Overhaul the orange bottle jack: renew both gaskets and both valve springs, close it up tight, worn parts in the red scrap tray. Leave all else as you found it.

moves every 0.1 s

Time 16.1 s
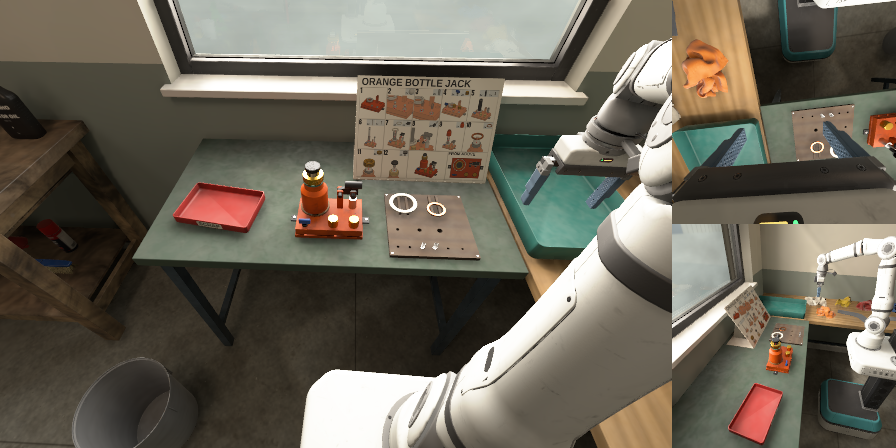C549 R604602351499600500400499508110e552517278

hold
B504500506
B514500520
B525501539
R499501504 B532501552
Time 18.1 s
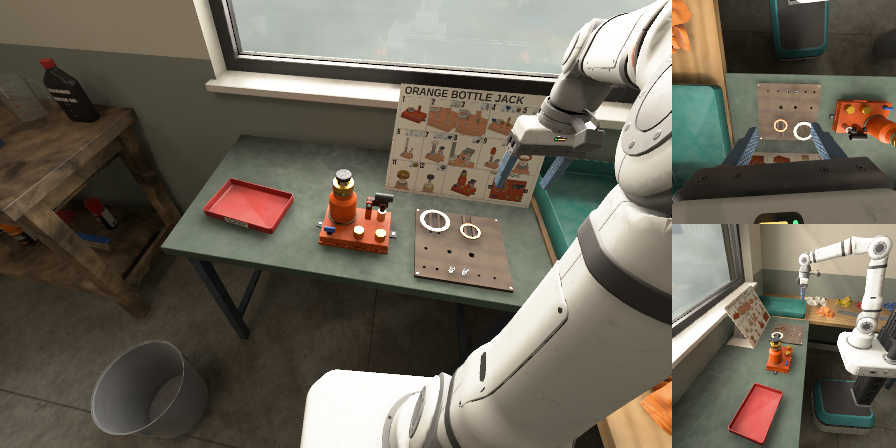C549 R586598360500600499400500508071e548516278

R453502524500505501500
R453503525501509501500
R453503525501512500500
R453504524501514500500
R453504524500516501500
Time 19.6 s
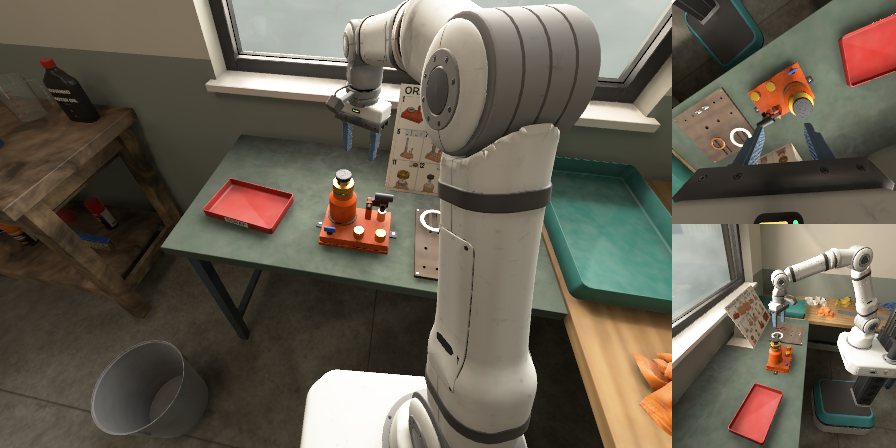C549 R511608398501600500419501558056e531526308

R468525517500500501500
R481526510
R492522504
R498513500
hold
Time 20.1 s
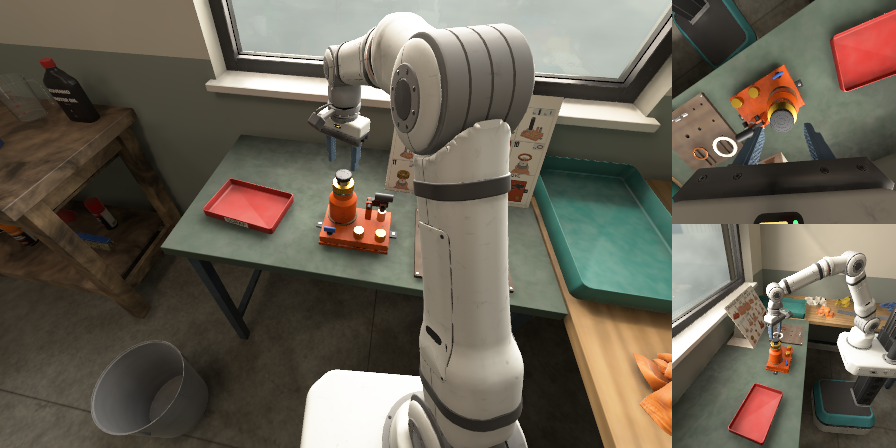C549 R504619402500600500419500558056e526532316

hold
hold
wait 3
R500509499500500500492
R500519497
R500524497
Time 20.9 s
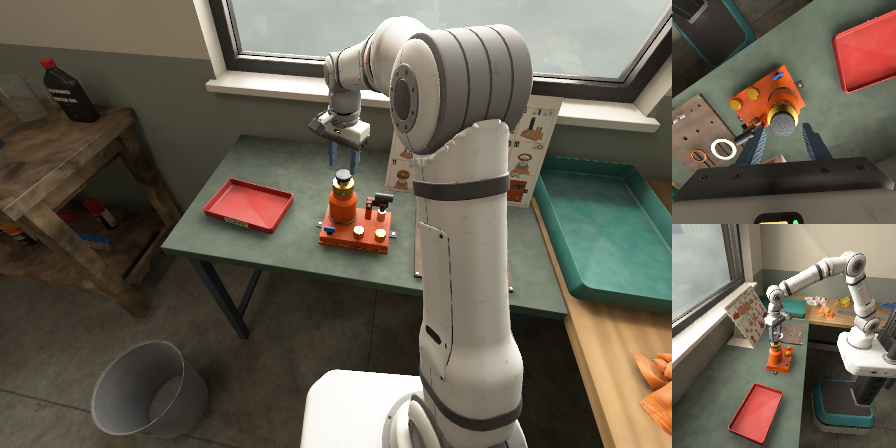C549 R504621401500600500419500558052e526532316

R501523498
R500521500
R500517500
R500511500
R500505500
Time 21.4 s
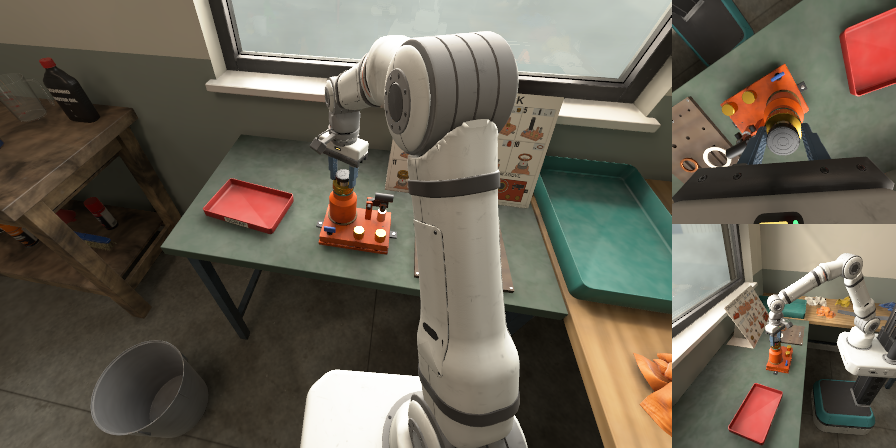C549 R504632401500600500419500558048e525534319

R500502500500500500481
R500503500
hold
hold
hold
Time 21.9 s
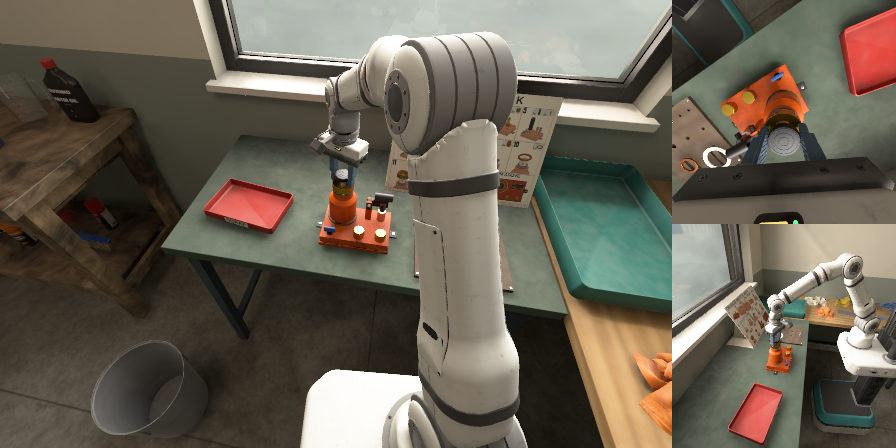C549 R504632401500600500419500558041e525534319

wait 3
R500492500
R501480499
R503467498
R508463497
R521473493
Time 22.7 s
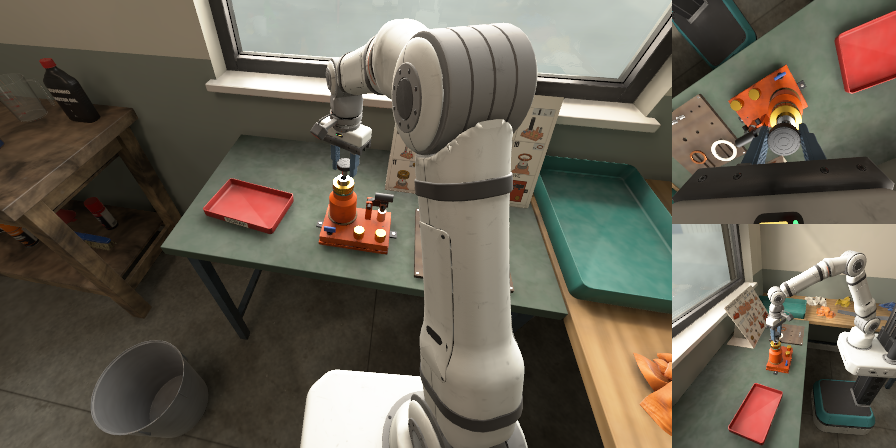C549 R505621400500600500419500558041e527531315

R535486488
R545499484
R549507483500502500500
R550514483500510500500
R549516483500518499500
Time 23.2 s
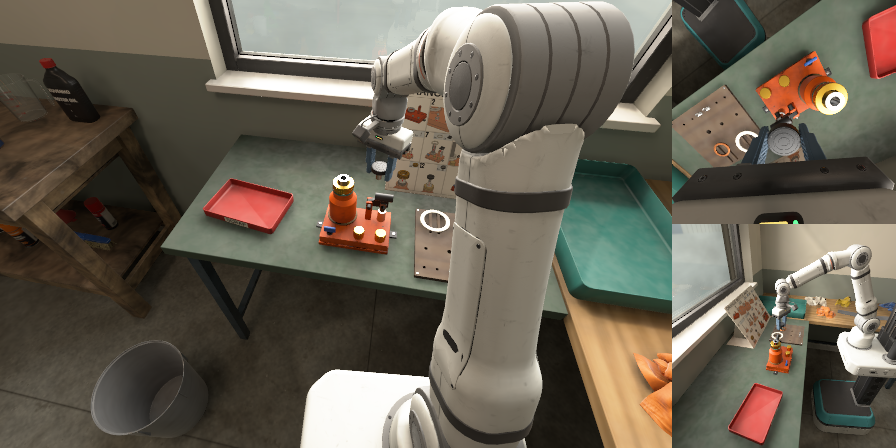C549 R526620393499600500420499561041e536525307

R549517482500523499500
R549518482500526500500
R549518483500528500500
R548518484500528500500
R548519484500528499500
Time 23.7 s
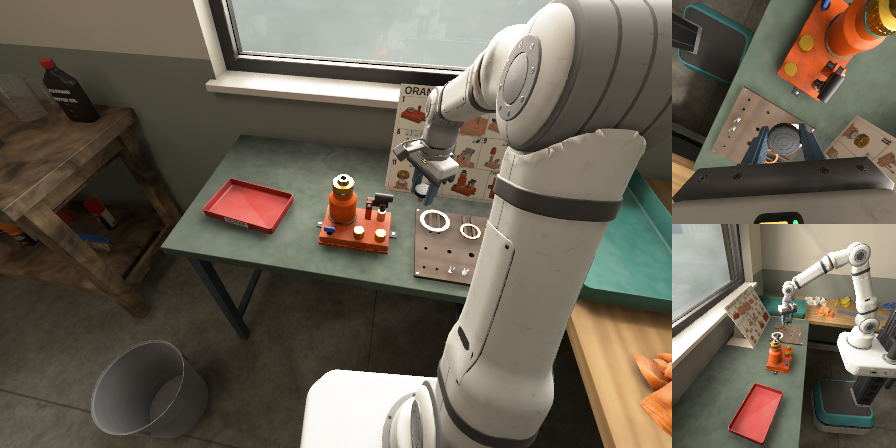C549 R555631383499600500460499592041e545524304

R548520483500527499500
R548521483500520500500
R547522483500512500500
R546525484500506500500
R544527485
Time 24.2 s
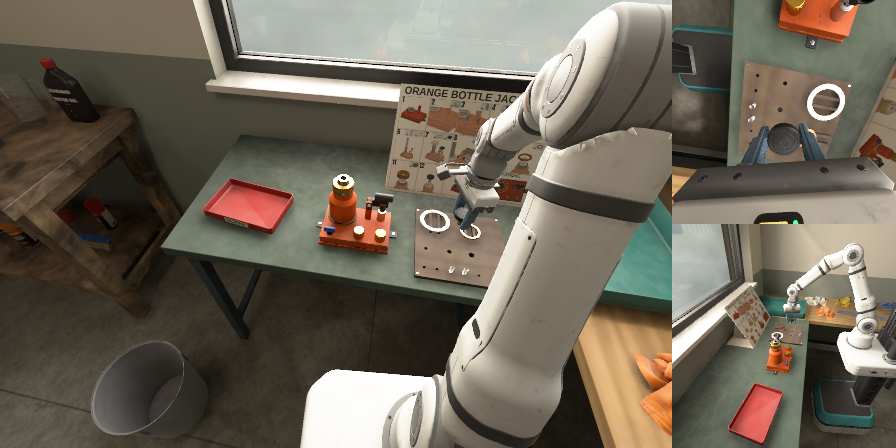C549 R577642375499600500491500600041e556526306

R538531487
R530534490
R518531494
R508525497
R502513499
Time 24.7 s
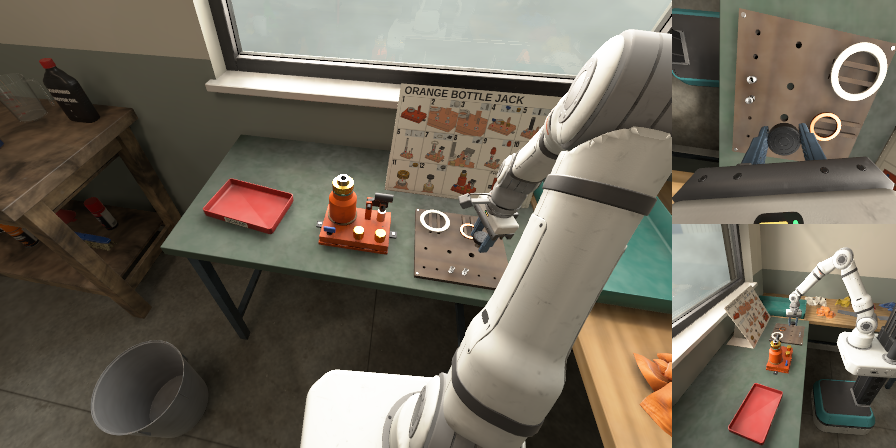C549 R593659370499600500492500600041e565532312

hold
hold
hold
R499500500
hold
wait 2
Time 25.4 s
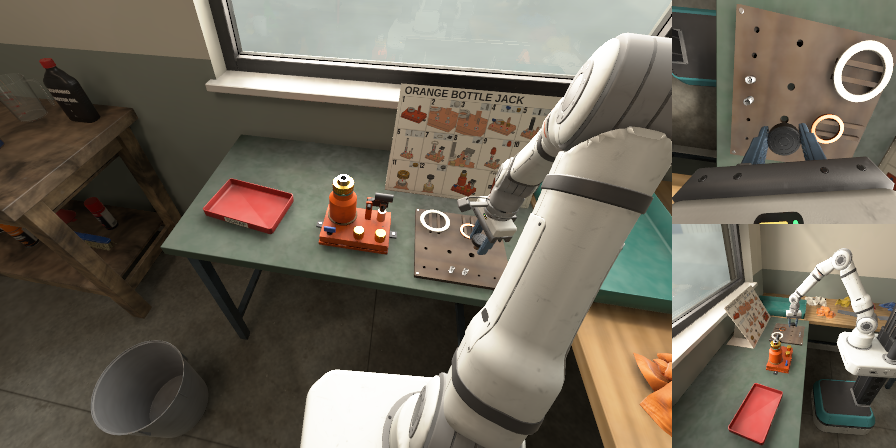C549 R593661370499600500492500600041e566533313

R500507500
R500515501
R500520501499500499500
R500520501
R499517500500500500500
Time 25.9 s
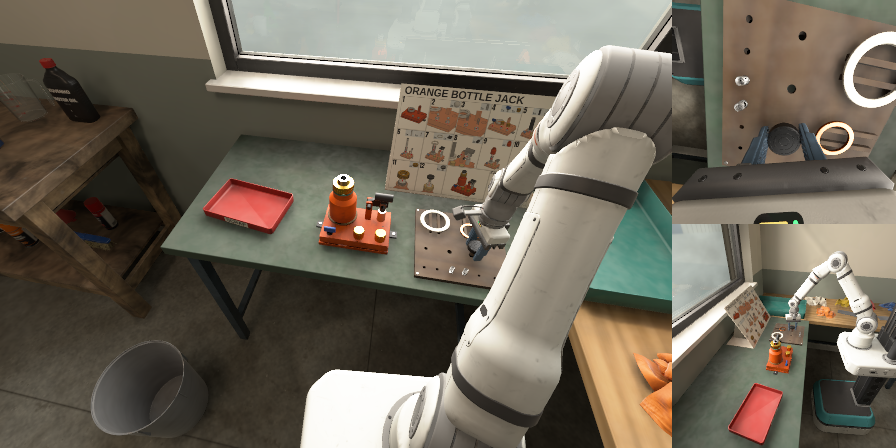C549 R593669370500600499492501600041e568537318

R500513499
R500507499
hold
hold
R500500500500500500510
R500499500500500500509
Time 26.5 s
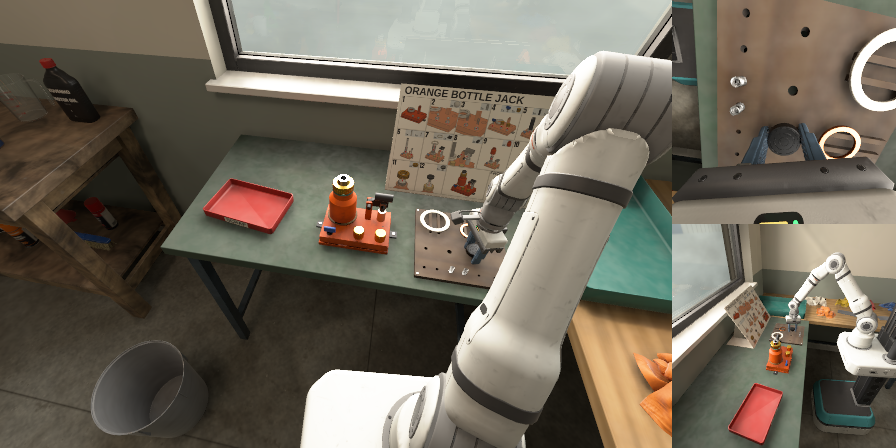C549 R593672370500600500492500600041e569539320

hold
R500500500
hold
R500500500
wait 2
R500488500
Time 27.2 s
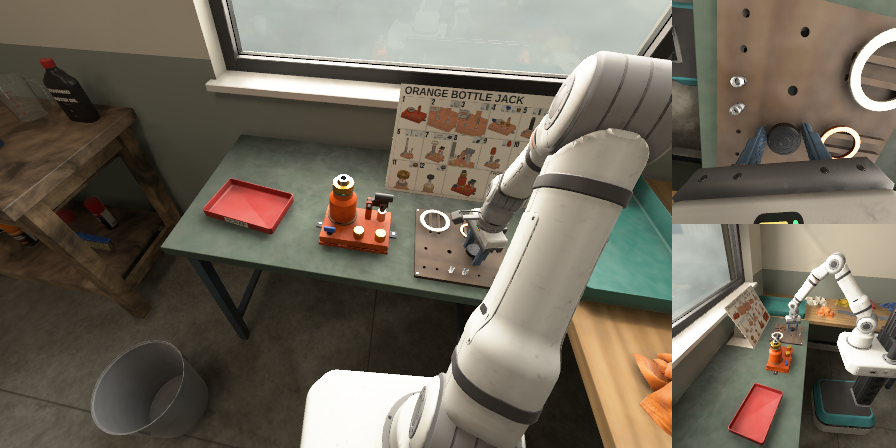C549 R593672370500600500492500600050e569539320

R499475500
R492462502
R484457505500500500520
R471460510
R461465513500501500500
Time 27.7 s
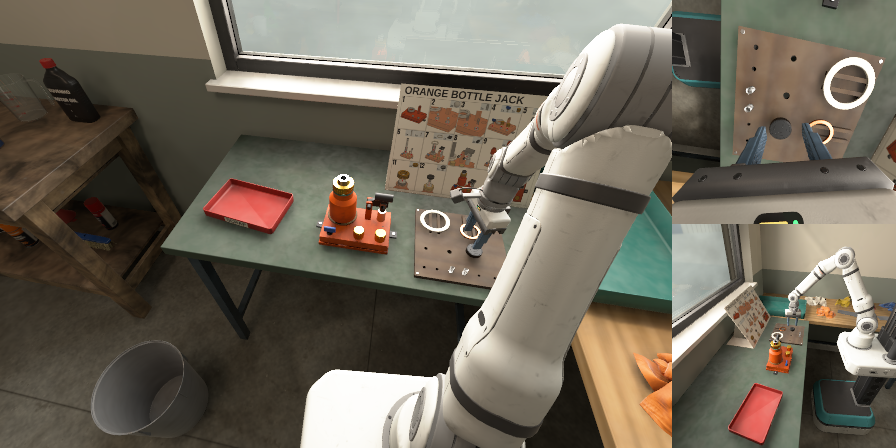C549 R586654373500600500492500600053e561530311

R454471516500506500500
R452475517500512500500
R450478517500518501500
R450480517500523501500
R450481517500525501500
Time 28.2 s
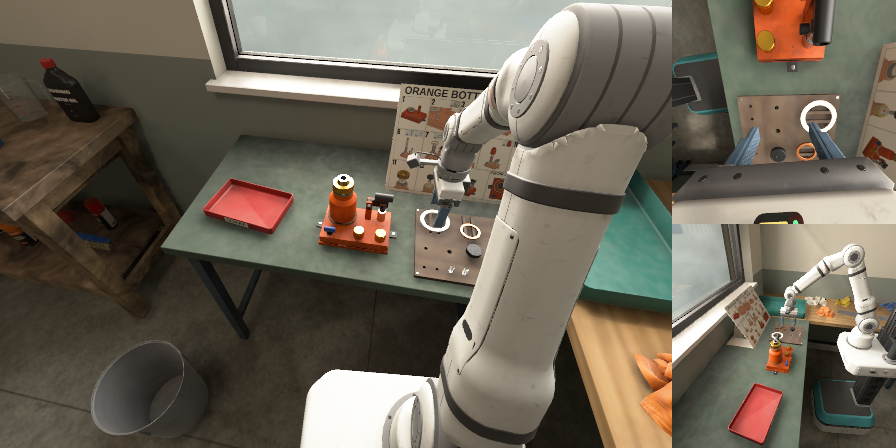C549 R561640381500600500517500599070e548526307

R449481517500525501500
R449481518501525500500
R449482517501524500500
R449483517500518501500
R449483517500512501500
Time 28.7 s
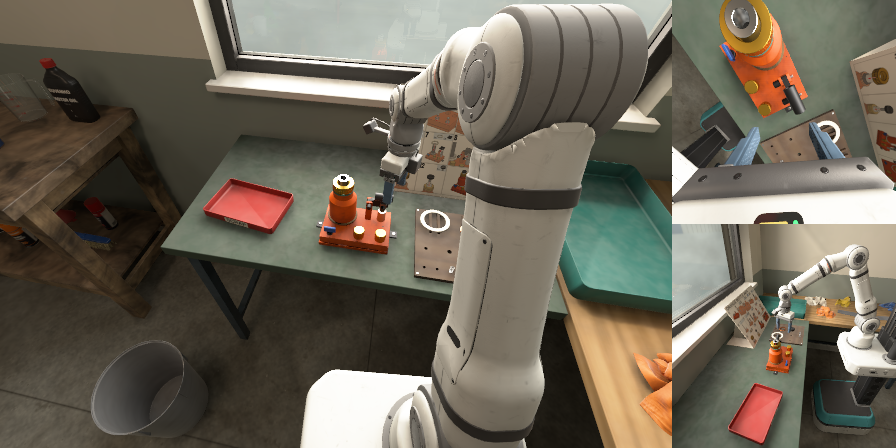C549 R533630390500600500556500583070e538527309

R448484518
R449485518
R453490516
R459496514
R472505509
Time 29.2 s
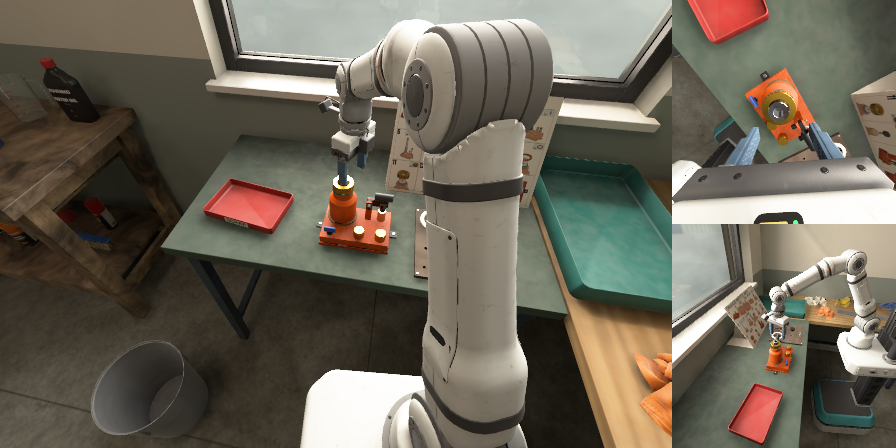C549 R508624399500600500560500580070e528531315

R486511505
R496509502
hold
hold
R500500500
hold
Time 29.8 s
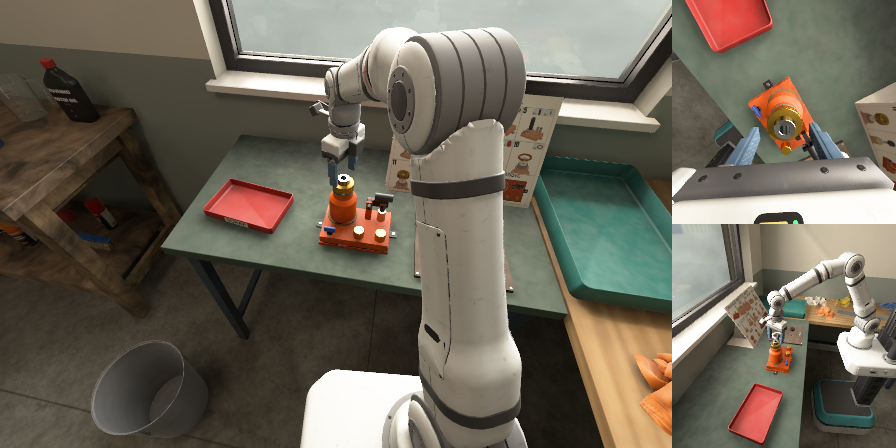C549 R504628401500600500560500580070e526533317

hold
hold
R501509500
R501519501
R501521501
R501516501500500500474
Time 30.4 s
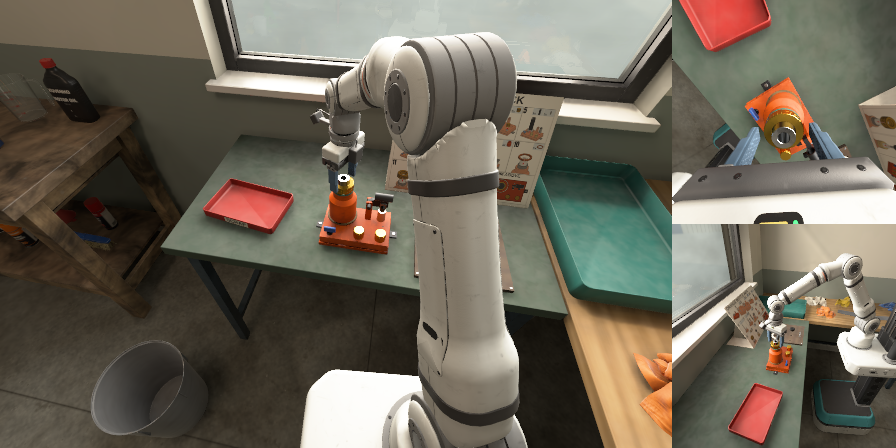C549 R504634401500600500560500580070e525534319

R501510499
R500505499
hold
hold
hold
R500500501500498500500
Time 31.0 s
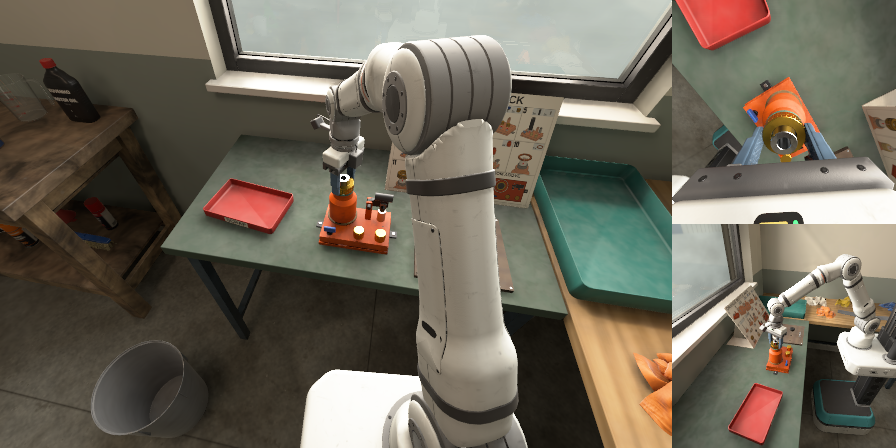C549 R504636401500600500560500580057e525535321

R500500501500495500500
R500500500500492500500
R500500500500489500500
R500500500500487500500
R500500500500485500500
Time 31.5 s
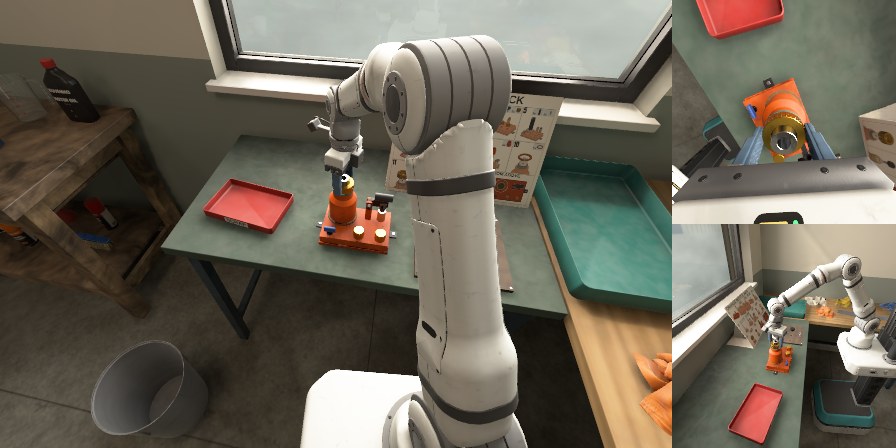C549 R504636401500600500548500588057e525535321

R500500501500479500500
R500500501500473500500
R500500500500466500500
R500500501500458500500
R500500501500451500500
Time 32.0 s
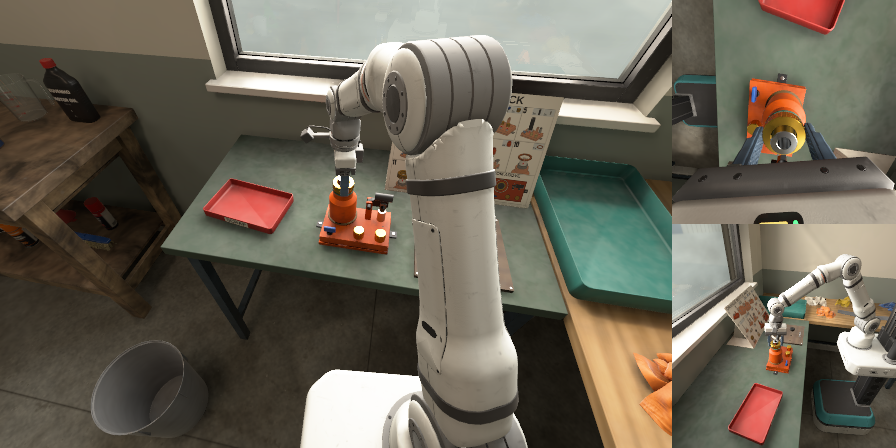C549 R504636401500600500486500599057e525535321

R500500501500446499500
R500500501500444499500
R500500501500444500500
R500500501500444500500
R500500501500443499500
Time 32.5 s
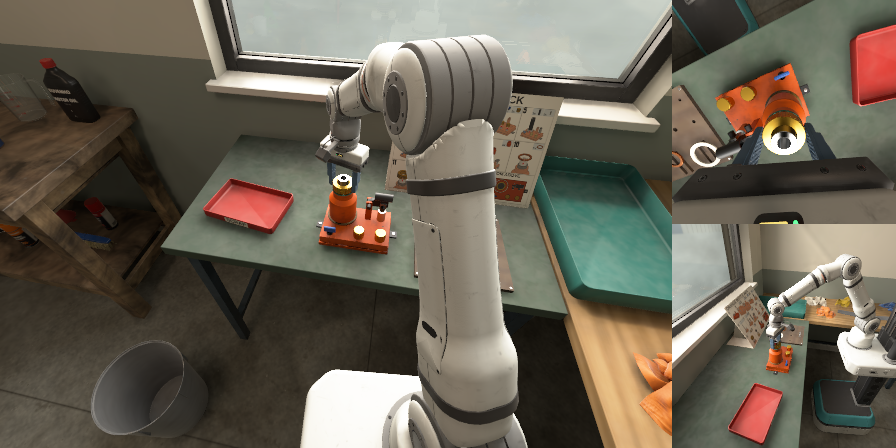C549 R504636401500600500408500539057e525535321

R500500501500443499500
R500500501500444499500
R500500501500444499500
R500500501500443499500
R500500501500443499500
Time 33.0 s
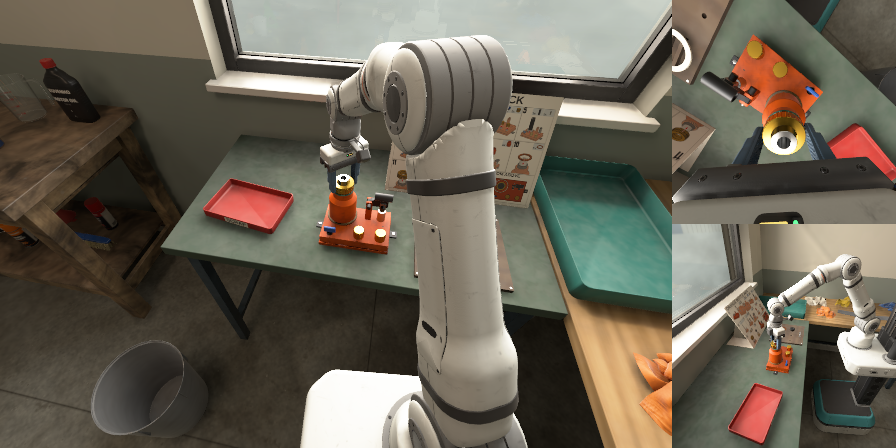C549 R504636401499600499420499439057e525535321

R500500501501444499500
R500500501501444499500
R500500501501443499500
R500500501501443499500
R500500501501443500500
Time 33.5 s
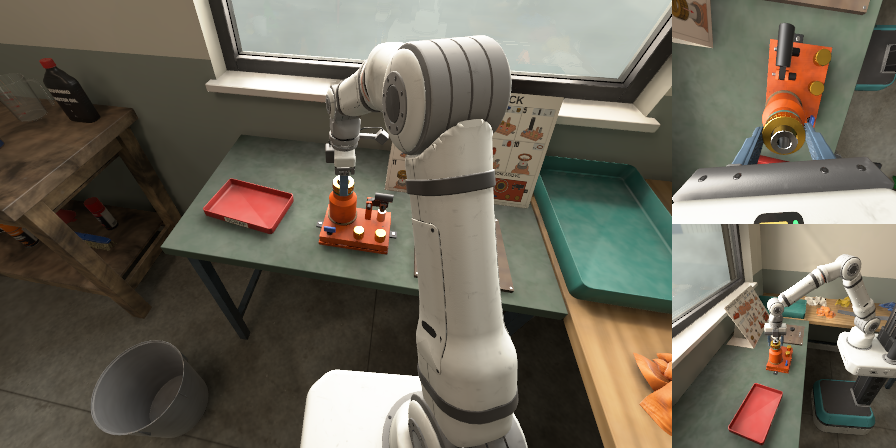C549 R504636401500600499512499401057e525535321

R500500501501444500500
R500500501501444500500
R500500501501443500500
R500500501501447500510
R500500501501466500508
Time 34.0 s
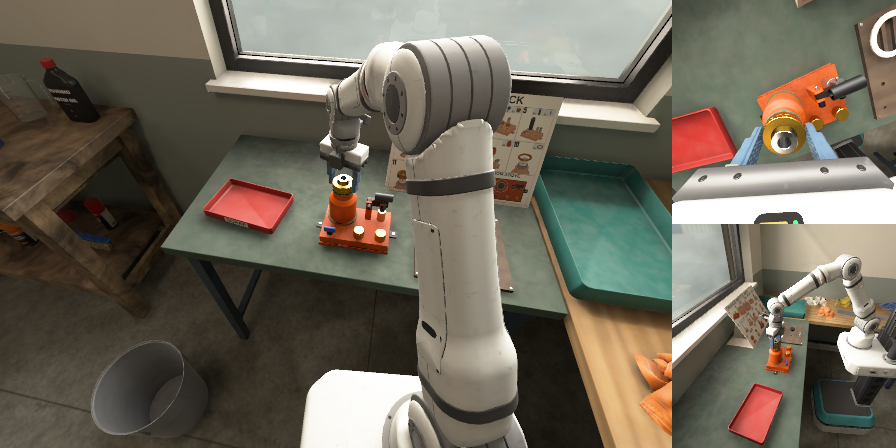C549 R504636401500600500586500450059e525535321

R500500500500491500500
R500500499500522500500
R500500500501547500500
R500500500501559500500
R500500499500561501500
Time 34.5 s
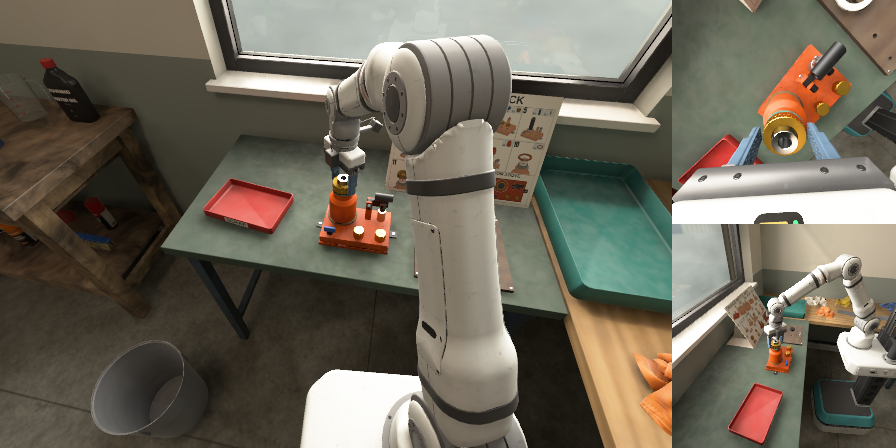C549 R504636401500600500545500411065e525535320

R500500500500561501500
R500499500500561500500
R500499500500561500500
R500500500500561500500
R500500500500561501500
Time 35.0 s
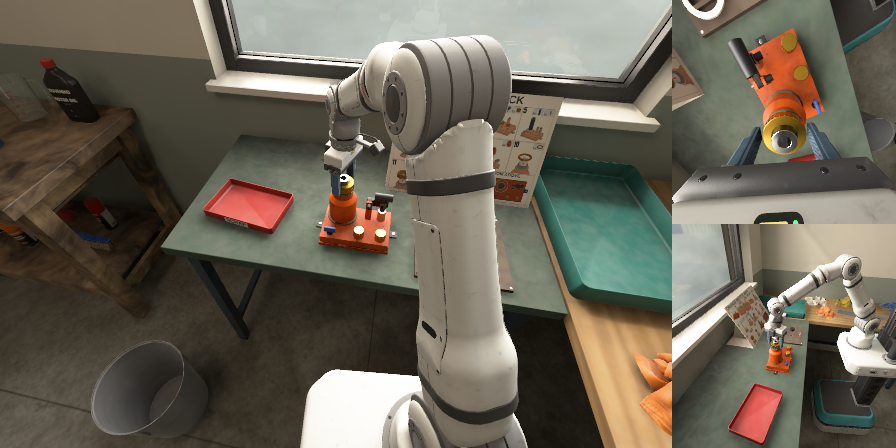C549 R504636401500600500439500421065e525535320

R500500500500560501500
R500500499500560500500
R500500499500561500500
R500500500500561500500
R500499500500561500500
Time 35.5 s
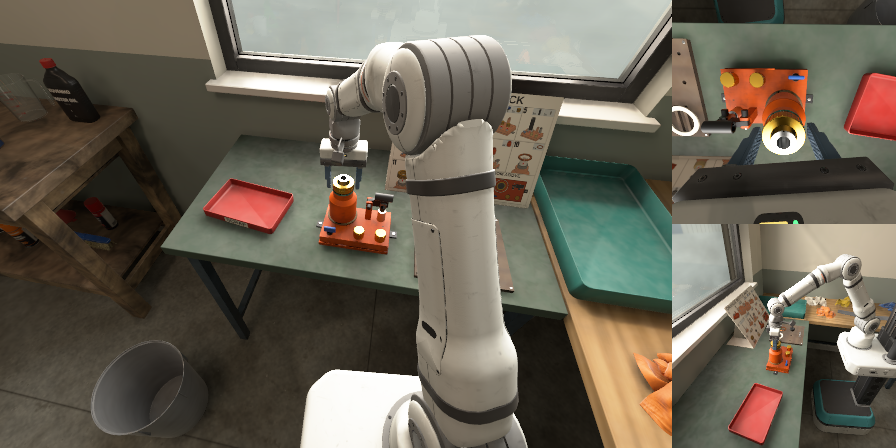C549 R504636401500600500402500520065e525535320

R500500500500561500500
R500500500501561501500
R500500500501560501500
R501499500500560500500
R500500500500561500500
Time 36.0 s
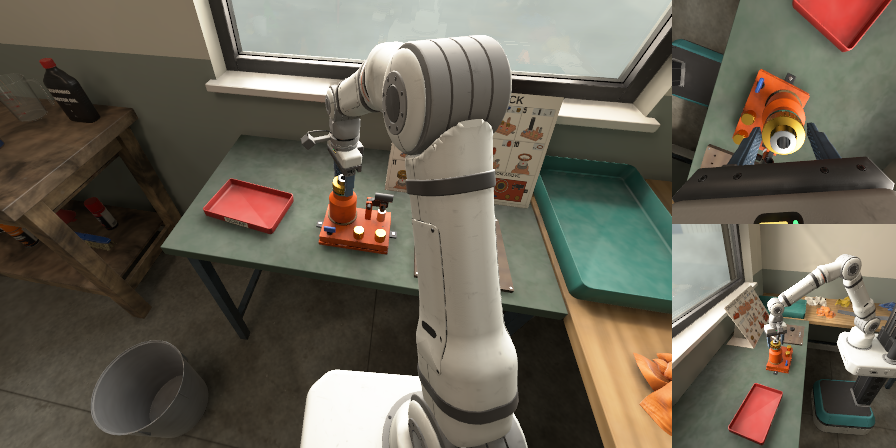C549 R504636401500600500475500597065e525535320

R500500500500561500500
R500500499500561501500
R500500500500557501480
R500500500500536500500
R500499500500514500500
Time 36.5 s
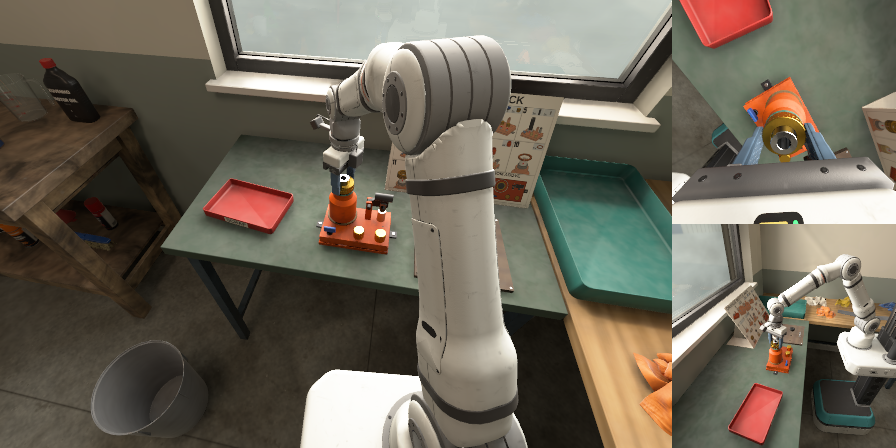C549 R504636401500600499559501581056e525535321

R500499501501503500500
hold
hold
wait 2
R500499500501475500500
R500499501501450500500
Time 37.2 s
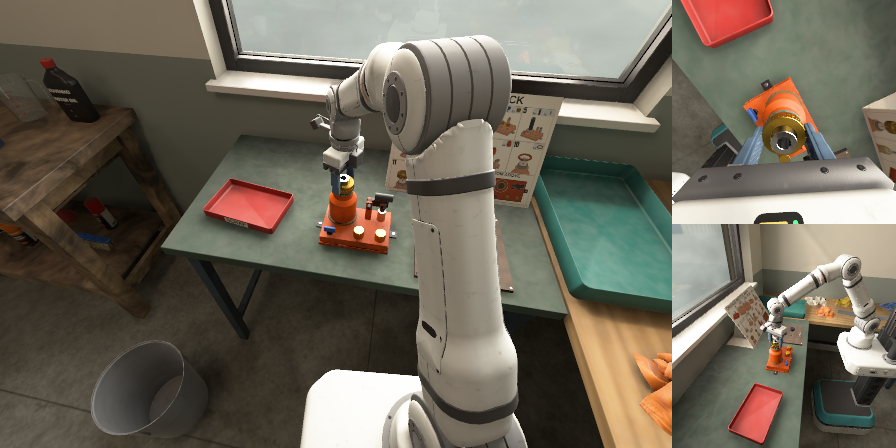C549 R504636401500600499549501587056e525535321

R500499501500439500500
R500499501501439500500
R500499501501439500500
R500499501501439500500
R500499501501439500500
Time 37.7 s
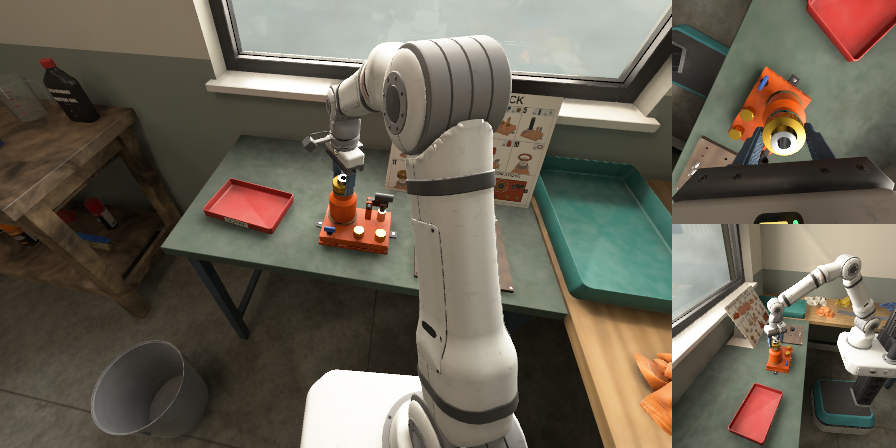C549 R504636401500600499443500582056e525535321

R500499501501439500500
R500499501501439500500
R500499501501440500500
R500499501501440500500
R500499501500439500500
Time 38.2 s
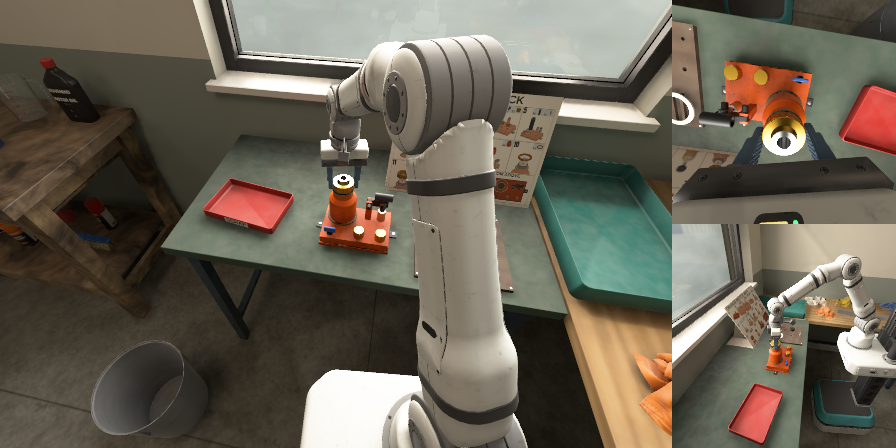C549 R504636401500600500401500485056e525535320

R500499501500439500500
R500499501500439500500
R500499501501439500500
R500499501501439500500
R500499501500439500500
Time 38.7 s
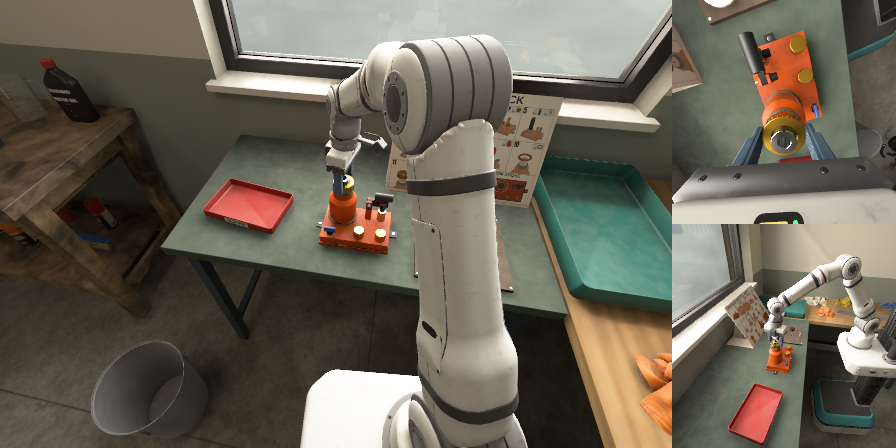C549 R504636401500600500471499404056e525535320

R500499501500439499500
R500499501501440499500
R500499501500440500500
R500499501500439500500
R500499500500443500510
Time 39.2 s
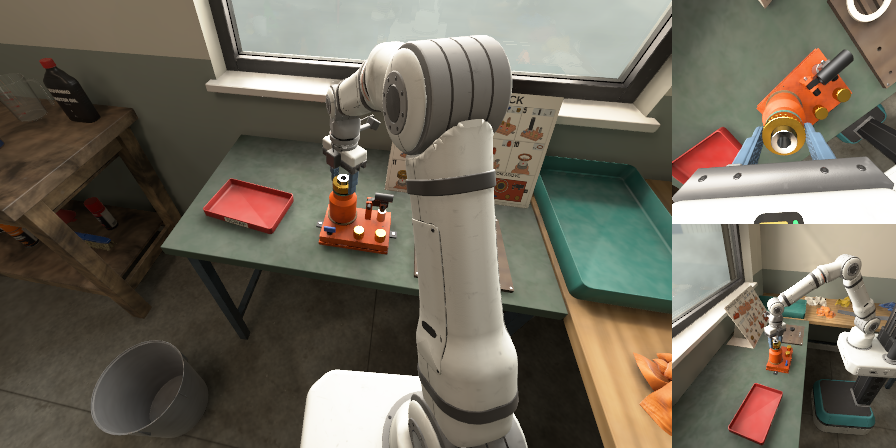C549 R504636401500600500574500432056e525535321

R500499500500463500509
R500499500500490500500
R500500500500522500500
R500500500500547500500
R500500500500559500500
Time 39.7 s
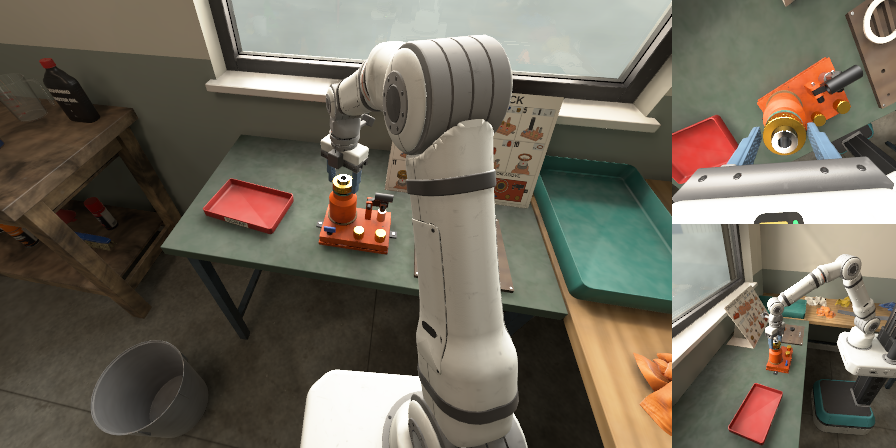C549 R504636401500600500572500431065e525535320

R500500500500561500500
R500500499500561500500
R500500499500560500500
R500500500500560500500
R500500500500561500500
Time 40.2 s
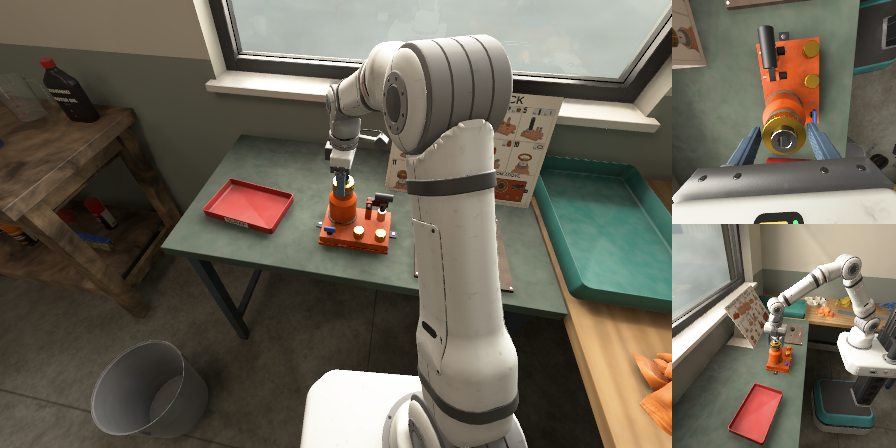C549 R504636401500600500469500405065e525535320

R500500500500561500500
R500499500500561500500
R500499500501561500500
R500500500501561500500
R500500499500560501500
